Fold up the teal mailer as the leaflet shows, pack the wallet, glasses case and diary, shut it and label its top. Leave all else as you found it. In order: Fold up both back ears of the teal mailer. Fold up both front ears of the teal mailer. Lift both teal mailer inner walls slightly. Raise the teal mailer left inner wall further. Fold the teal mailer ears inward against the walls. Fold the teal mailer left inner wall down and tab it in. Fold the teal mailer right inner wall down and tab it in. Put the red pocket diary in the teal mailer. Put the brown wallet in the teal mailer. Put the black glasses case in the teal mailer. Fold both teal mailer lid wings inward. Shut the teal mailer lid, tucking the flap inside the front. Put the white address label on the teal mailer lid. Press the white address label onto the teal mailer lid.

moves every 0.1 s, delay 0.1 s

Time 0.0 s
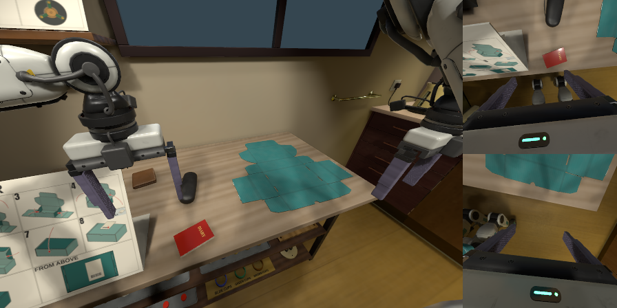C533 R604576322500600500594500535128e540483293 L448571307500600500594500535128e393511256 E479533

hold
R500497500 L500497500
R500491500e500491500 L500491500e500491500
R500482500e500482500 L500483500e500482500
R500477500e500478500 L500477500e500478500
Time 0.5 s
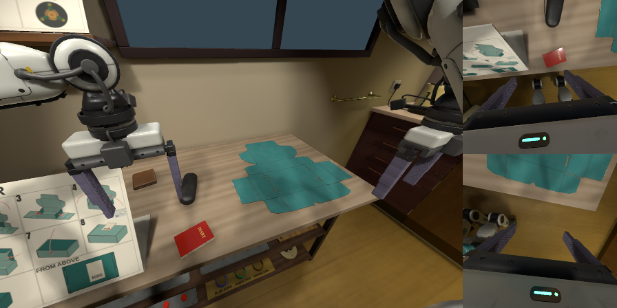C533 R604576322500600500594500535128e540483293 L448570307500600500594500535128e394511256 E479533

R500475500e499478499 L500475500e501478500
R500477500e500479499 L500477500e501478500
R500480500e500480500 L500480500e500480500
R500485500e501481502 L500485500e499482500
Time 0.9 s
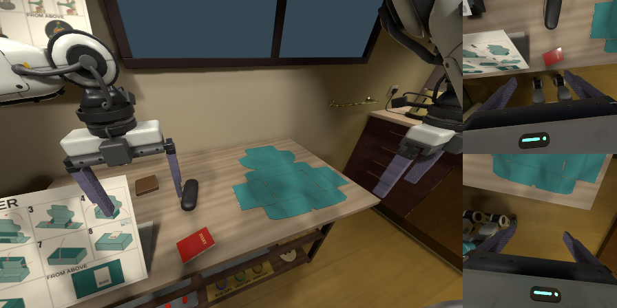C533 R604574322500600500594500535128e539484292 L448569307500600500594500535128e394511256 E479533

R500493500e501487502 L500493500e499488500
Le499496500
hold
L500499500
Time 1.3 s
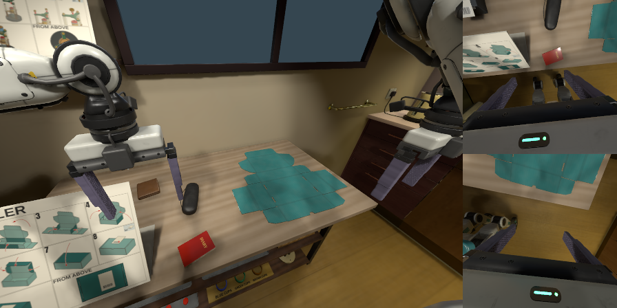C533 R604577322500600500594500535128e540483293 L448571307500600500594500535128e393511256 E479533

hold
R501499501500500499495 L500499500500499500495
R508495516496495489500 L501499500498489495500
R516489536491489477489 L503500499496477489489
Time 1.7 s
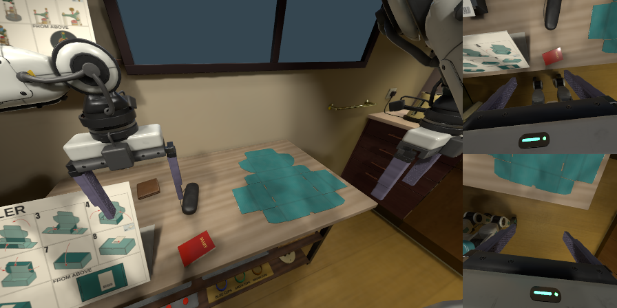C533 R605576323503600499593498536128e539484293 L448571307501600500593499538128e393511256 E479533

R516488547488487470500 L503501500494471486500
R514491547488487468488 L504500499492470485488
R514495544490488468500 L505498499491470485500
R513497542491489468495e474553515 L505498499490470485495
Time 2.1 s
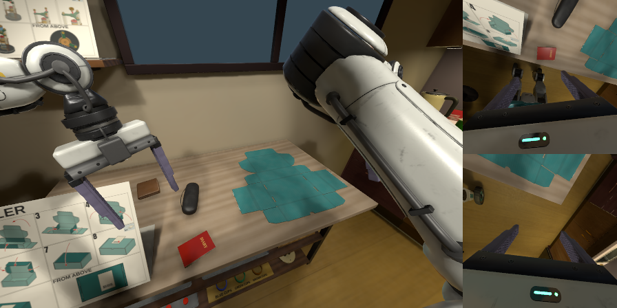C533 R613572343547587486576467556112e524501303 L450571307523597495566488574112e388515253 E479533

R511500539491489468500e478558512 L505498499489471485500
R510503536491488468494e480564509 L504499500487472485494e486509487
R510505532491488468500e484566503 L504498500486473485500
R509506528491487468495 L505498500485473485495
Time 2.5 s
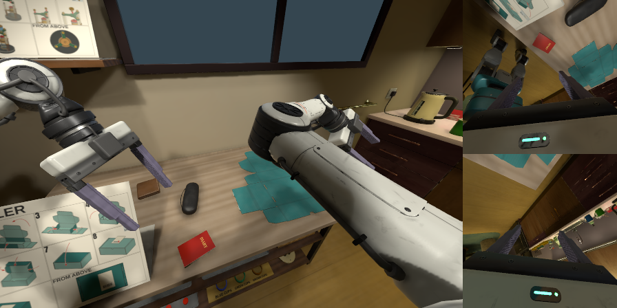C533 R618572361588546488538446575101e513535310 L452569307550586493519496598101e380521247 E479533

R507505526491486468500 L505498500484474484500
R506504524491485469495 L504497500484475483495
R502502522490483470500 L503496500483476483500
R498500521489482471494 L503496501482477482494
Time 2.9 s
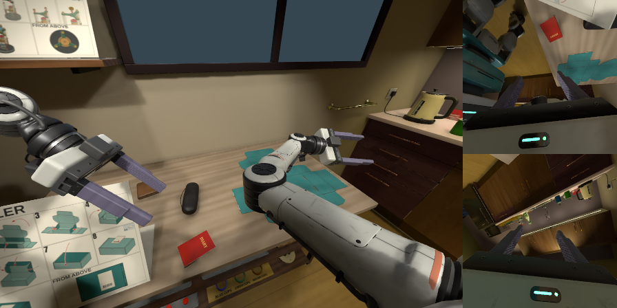C533 R621574371600505504499449586091e512558307 L454568307570572497485519597091e375526242 E479533

R492499522489482472500 L503496501481478482500
R486498523489481472495 L503496501481478481495
R477497524487480473500 L502496502481479481500e489514480
R469497524486479474495 L501496502481480480495e490513479
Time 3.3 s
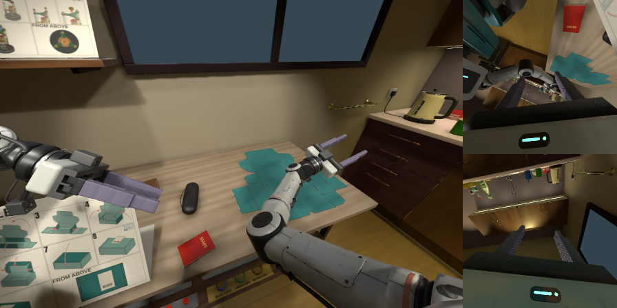C533 R616573381588467535457475587080e516584296 L455567307587549506464553577080e369534234 E479533

R460499523486478476500 L501496502481480480500
R453502522485478476494 L500496502481481479494
R445505521484479476500 L500495502481481479500
R438508519484479476495 L499496502481481479495
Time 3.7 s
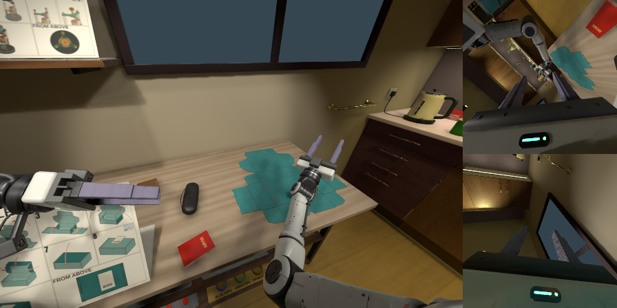C533 R597573392555453569429516568069e525604280 L455565308594525523467583545069e365540225 E479533

R434510514484479476500 L498497502481481479500
R431513510483479476495 L498498503481481479495
R431514505484480475500 L497499503481480480500
R433514501485481474494 L496501503480480481494
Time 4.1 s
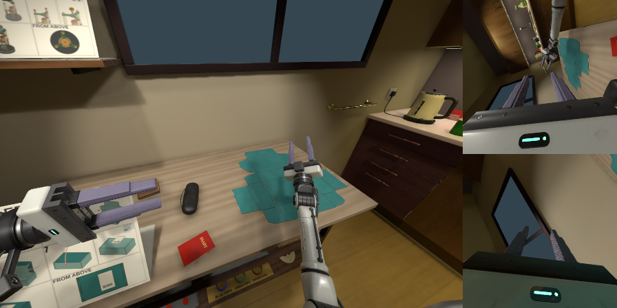C533 R567579398513462591425557535059e542615265 L454564310589506546489599509059e362547213 E479533

R435514497485482473500 L495503503479480482500
R438513493486483472495 L495506502478480483495
R443512489489483471500e575474516 L495508501477480485500
R447511486491482470495e571462526 L495509500475481486495
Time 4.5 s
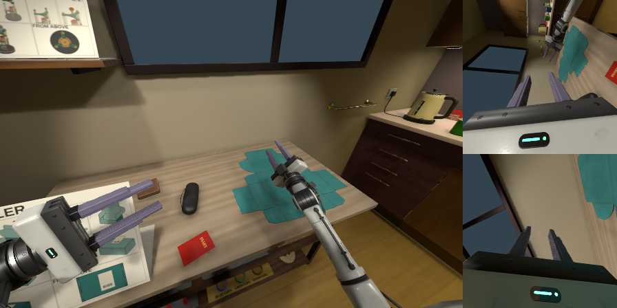C533 R538585396478486596451587501048e572614261 L452566310571504570518596476048e362552203 E479533

R452510482492482470500 L495509499474482487500
R456509479493482470494 L494508499473483487494e501507501
R463509478494482470500 L495507498472484488500e499501510
R470509477495483471495 L495508496472484489495e499495518
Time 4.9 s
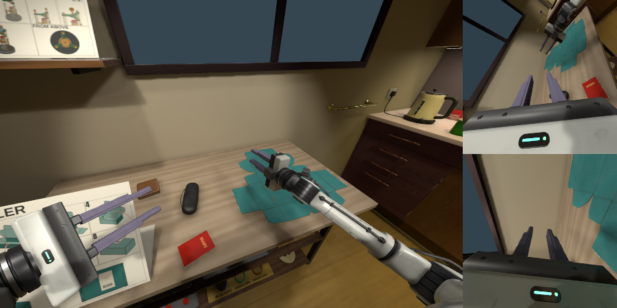C533 R517592388453514587497598482037e598596273 L450569310553523582546573449037e362556200 E479533

R477509477496483473500 L494509495472484490500e500493524
R482508476497483474495 L493510494471484490495e501494528
R486508476497483475500 L491511492471482491500e502493531
R489508476497484477494 L489511490472481492494
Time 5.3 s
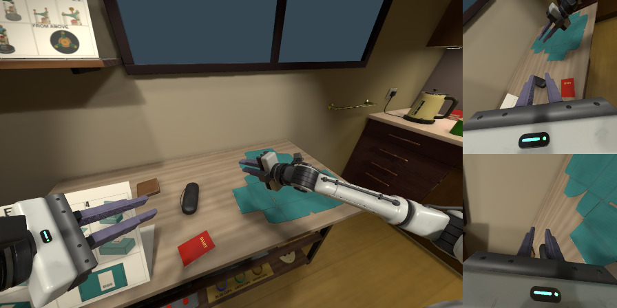C533 R507597377445541572541589481027e607573287 L447573307539552576569538439027e363554210 E479533

R492509475497483477500 L486511489473480493500
R494511474496482476495 L484511488474478494495
R497512471495481475500 L484512487474477495500
R500512467493479475495 L483513487475476496495
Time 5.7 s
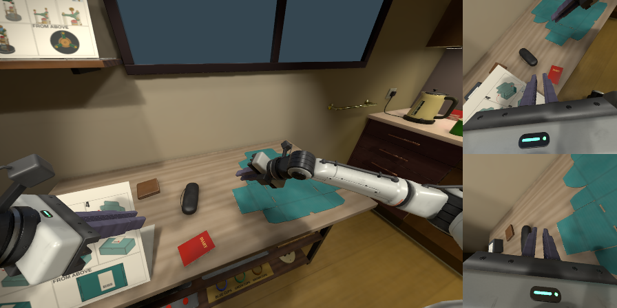C533 R504602365448565555574567491016e606564293 L441578302523577559589507456016e365550223 E479533

R502512465491478475500 L482513486476475497500
R503511465490477474497 L481513485476475497497
R504509466488478475500 L481514485477474498500
R504507467486479475494 L481515485477474500494e507492516
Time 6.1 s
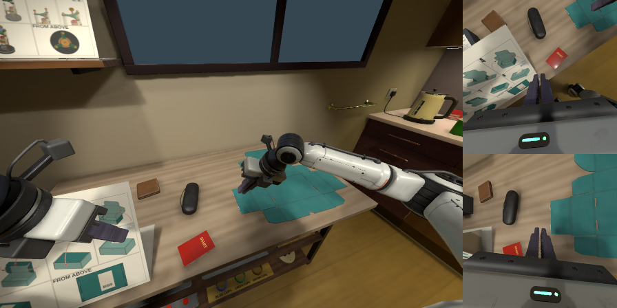C533 R505607350464589528593534514006e599561301 L433584296509594533599492493006e368546233 E479533

R505503472485481474500 L482516485477474501500e507490515
R506497478485485472500 L482516485478475502500e504486510
R504496487490491480500 L487510490486483502500e502487505
R502497496 L495503496
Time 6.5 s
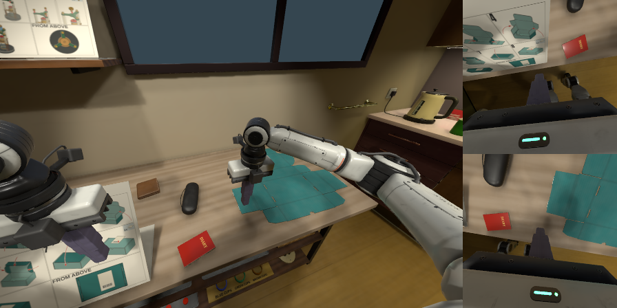C533 R507607338497600501594502534000e580558313 L425591289500600502595499533000e371542238 E479533

hold
L501500500500500500500
hold
hold
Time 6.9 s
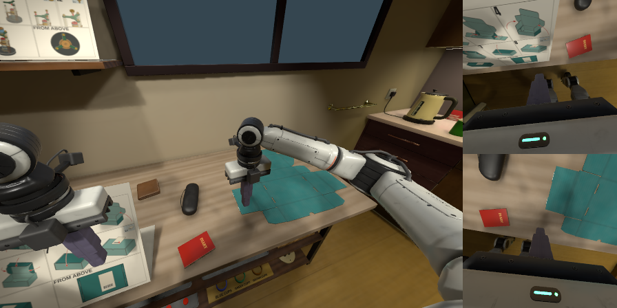C533 R507608338500600500594500535000e577557314 L425592289500600500594500535000e371541239 E479533

hold
B500500499
B500500494
B500500487
B500500479
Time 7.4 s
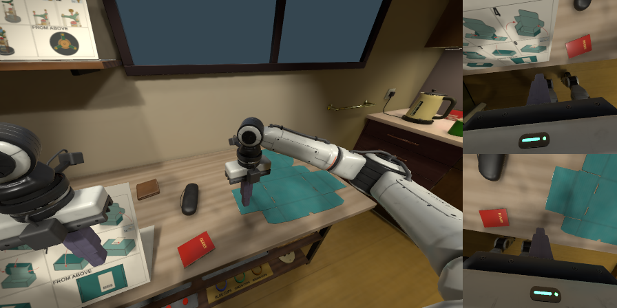C533 R507608338500600500594500535000e577557314 L425592289500600500594500535000e371541239 E479533

L501500501 B499500471
B499500464
R501500500 B500500457
B500500450
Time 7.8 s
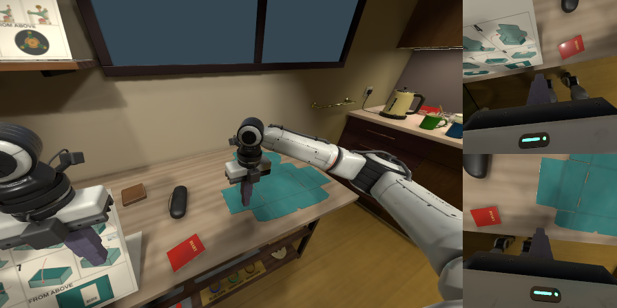C533 R507608338500600500594500535000e577557314 L425592289500600500594500535000e371541239 E479533

B499500444
B499500439
B499500435
B499500430
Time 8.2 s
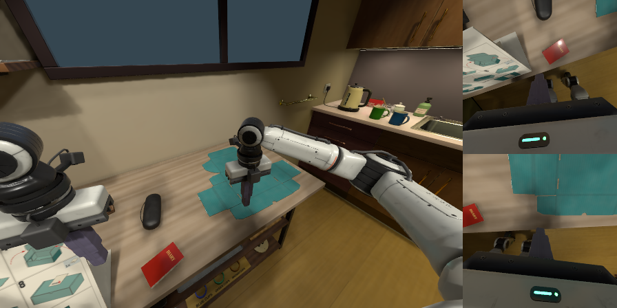C533 R507608338500600500594500535000e577557314 L425592289500600500594500535000e371541239 E479533

R501500500 B499500426
L501500500 B499500424
L501500500500501500500 B499500422
B499500420
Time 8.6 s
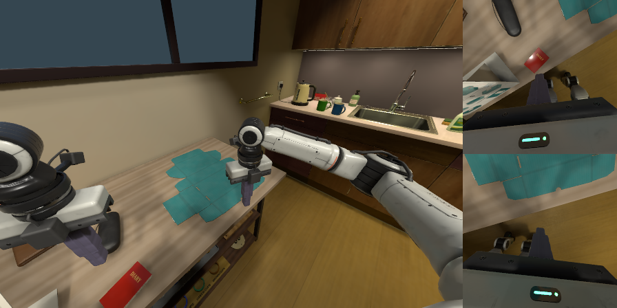C533 R508608338500600500594500535000e577557314 L425592289500600500594500535000e371541239 E479533

B499500419
B499500419
B499500420
B499500422
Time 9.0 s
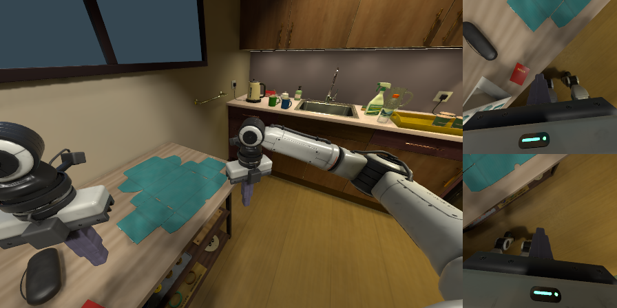C533 R508608338499600500594501535000e580557312 L425592289500600500594500534000e372541243 E479533

B499500425
B499500428
B499501431
B499501435
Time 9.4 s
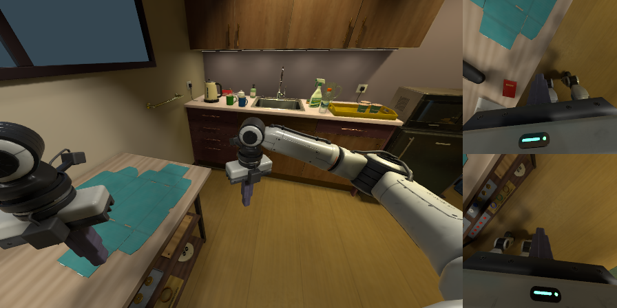C533 R508608338499600500594501535000e577557314 L425592289500600500594500534000e371541239 E479533

B499500441
B500500447
R499500500 B500500453
L499500500 B499500459
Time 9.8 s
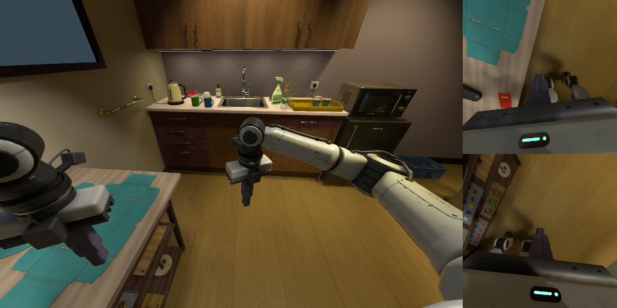C533 R507608338499600500594501535000e579557313 L425592289500600500594500534000e372541242 E479533

B499500466
B500500473
B500500481
L499500500 B500500488
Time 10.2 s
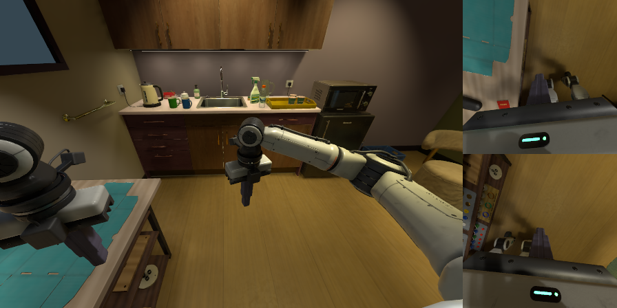C533 R507608338499600500594501535000e577557314 L425592289500600500594500534000e371542239 E479533

R499500500 L499500499500499500500
B505500499
B513500498
B523500496
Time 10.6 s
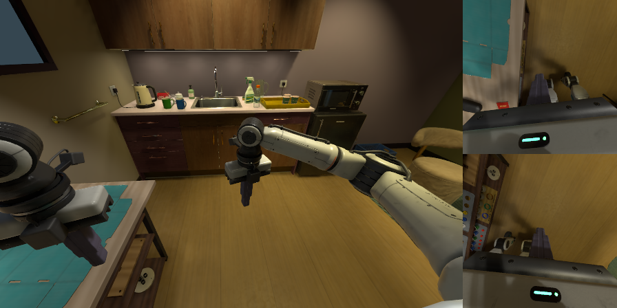C533 R507608338499600500594500535000e577557315 L425592289500600500594500535000e371542240 E479532

B531500494
B539499492
B546499491
B552500490
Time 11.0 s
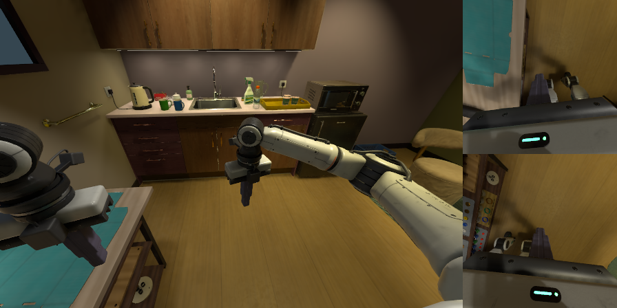C533 R507608338500600500594500535000e577557315 L425592289500600500594500535000e371542239 E479532

B557500488
B561499487
B564499487
B567499487
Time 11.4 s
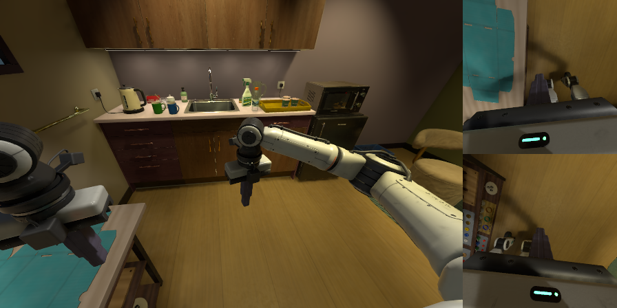C533 R507608338500600500594500535000e576557318 L425592289500600500594500535000e370542243 E479532

B568499487
B567499487
B566499487
B564499487
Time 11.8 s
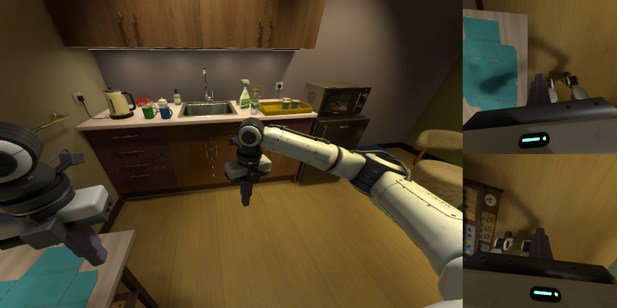C533 R507608338500600500594500535000e577557314 L425592289500600500594500535000e371541239 E479533

B560500488
B555500489
B549499490
B543499491
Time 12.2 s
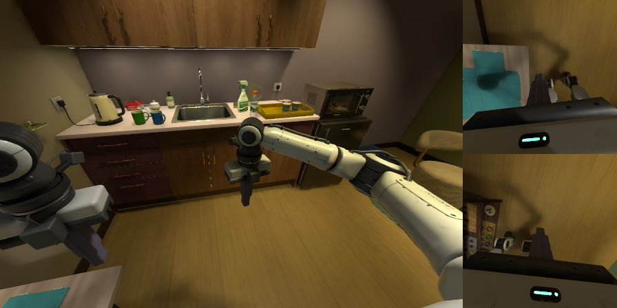C533 R507608338500600500594500535000e576557316 L425592289500600500594500535000e371541242 E479533

B536500493
B528500495
B520500496
B511500497
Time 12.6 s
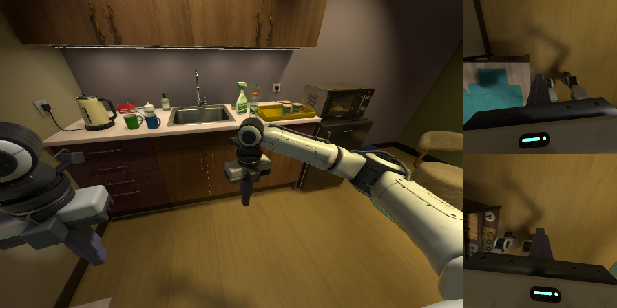C533 R507608338500600500594500535000e577557315 L425592289500600499594500535000e371541240 E479533

B503500500
B500500506
B500500514
B500500522
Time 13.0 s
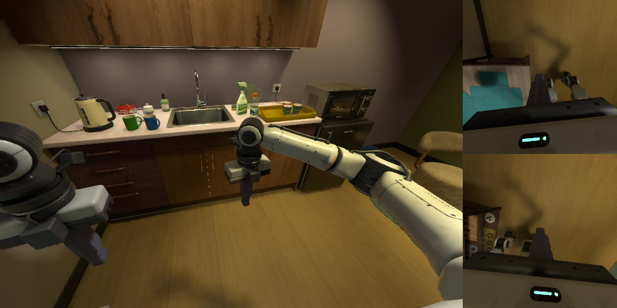C533 R507608338500600500594500535000e576557315 L425592289500600500594500535000e371542239 E479533

R499500500 B501500529
B501500536
R499500500 L499500499 B501500544
B501500550
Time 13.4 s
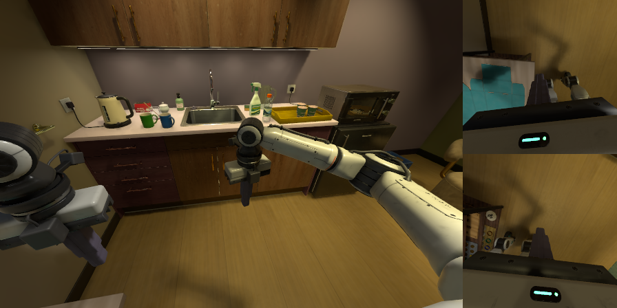C533 R507608338500600500594500535000e576557314 L425592289500600500594500535000e371541239 E479533

B501500556
B500500561
B500500566
B501500571
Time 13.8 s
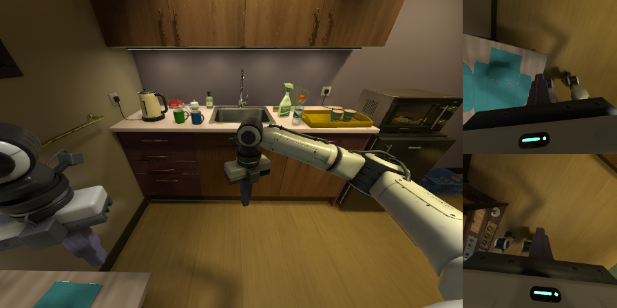C533 R507608338500600500594500535000e573557316 L424592289500600500594500535000e370541235 E479533

R499500500 B501500574
B501500577
B501500579
B501500580
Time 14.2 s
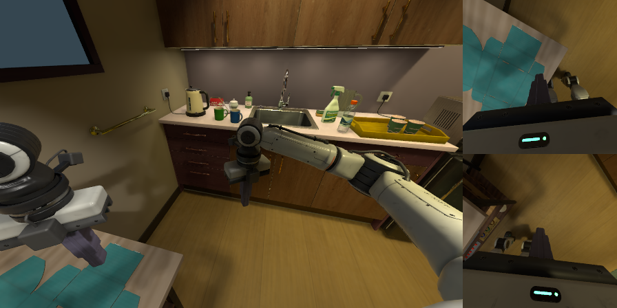C533 R507608338500600500594500535000e576557314 L424592289500600500594500535000e371542239 E479533

B501500580
B501500580
B501500579
B501500578
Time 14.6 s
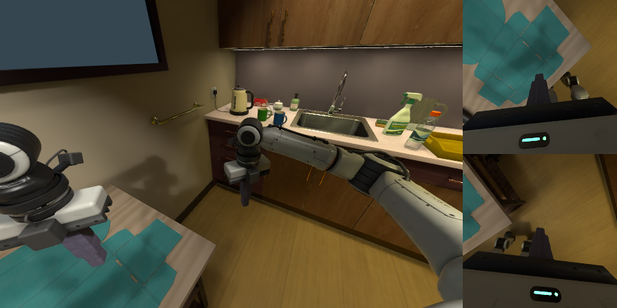C533 R507608338500600500594500535000e576557315 L424592289500600500594500535000e371542239 E479533

B501500575
B501500571
B501500567
B500500563
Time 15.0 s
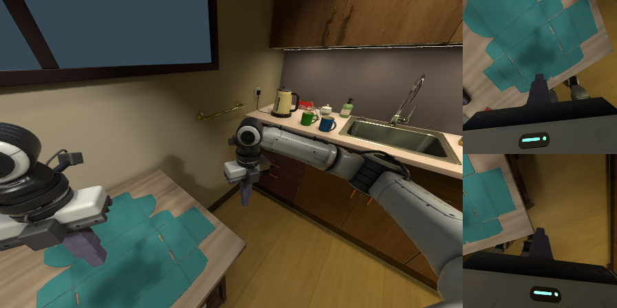C533 R507608338500600500594500535000e576557315 L425592289500600500594500535000e371542239 E479533

B500501557
B501500551
B501500545
R501500500 B500500538
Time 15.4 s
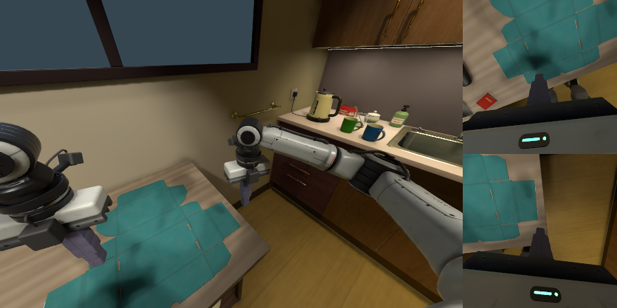C533 R507608338500600500594500535000e576557315 L425592289500600500594500535000e371542239 E479533

B500500531
R501500500 B500500523
L501500501 B501500515
B501500508
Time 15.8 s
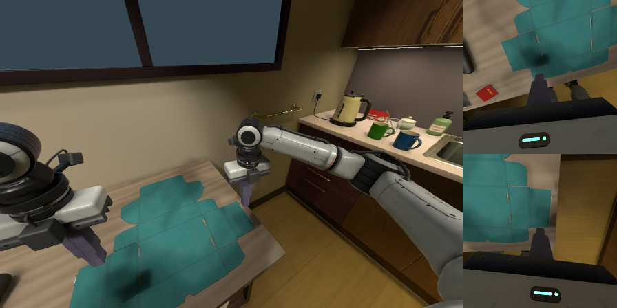C533 R507608338500600500594500535000e576557315 L425592289500600500594500535000e371542239 E479533

R501500500
hold
hold
hold
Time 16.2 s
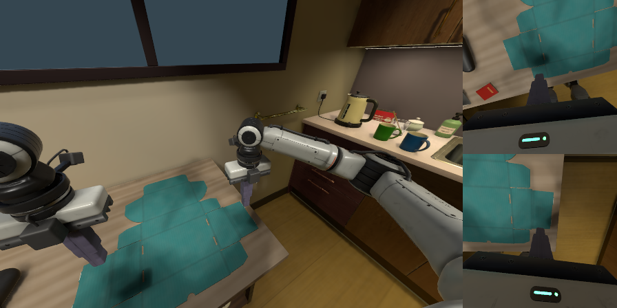C533 R507608338500600500594500535000e577557314 L425592289500600500594500535000e371542239 E479533

hold
E510504
E535513
E567525
E594535
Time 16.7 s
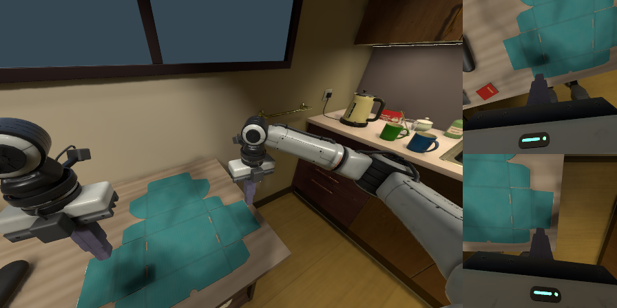C534 R512608337500600500595500531000e581557310 L428591292500600500595500530000e372541245 E481534

E604539
E593535
E564524
hold
